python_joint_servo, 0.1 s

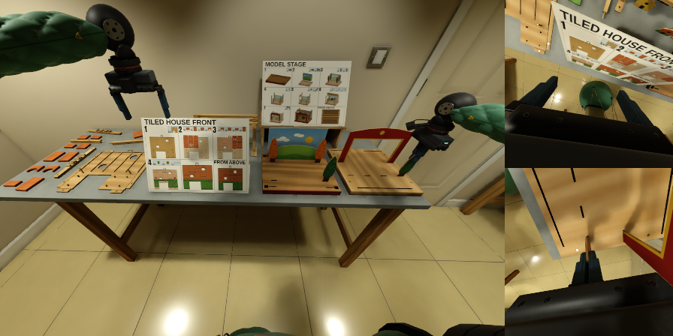R joints 100 88 -98 101 -90 91 -71, 626 -714 102, 0 0 -100, 99 -11 0, 3. L joints 114 56 -96 112 -72 97 -123, 687 274 299, 0 0 -100, 0 -100 0, 110. Torso joints 554. Base. Camera 144 -10 518, 75 -7 -65, -9 -100 0
right.servo_j([1.742, 1.542, -1.715, 1.759, -1.569, 1.590, -1.244])
right.gripper.move(0.003)
left.servo_j([1.995, 0.973, -1.682, 1.953, -1.264, 1.702, -2.154])
left.gripper.move(0.110)
torso.move(0.554)
base.move(0.000, 0.000, 0.000)

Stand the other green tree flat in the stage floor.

right.servo_j([1.749, 1.542, -1.702, 1.759, -1.565, 1.610, -1.244])
right.gripper.move(0.000)
